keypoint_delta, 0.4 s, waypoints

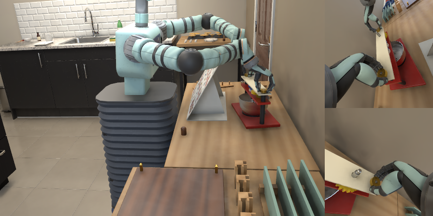R 398 431 1236, 0 100 0, 94 0 -34, 23, tips 13 20 104, 20 56 106, 6 56 106. L 395 432 1494, 0 100 1, -42 -1 91, 24, tips 13 -22 105, 20 -59 105, 5 -58 106. Base. Camera 605, -3 36 93, 100 7 0

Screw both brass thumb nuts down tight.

R499500502521501498483500502t503525491i498488495m499489494 L500500502513500483488500513t501483495i499509498m499509497 B500500500
